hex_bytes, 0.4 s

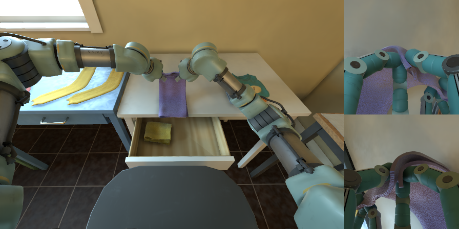R 46 371 572, -23 68 69, 16 73 -66, 5, tips 0 -14 146, 7 5 143, -6 6 144. L -56 370 572, 25 68 69, 17 -73 66, 3, tips 0 13 145, 6 -5 143, -5 -5 142. Base. Head 0 49. Camera 1296, 0 75 66, 100 0 0

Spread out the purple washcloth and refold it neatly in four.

8037F6812800800800FFF800800800800800800800800800804809811800800800FFF800800800800800800800800800800800800800800
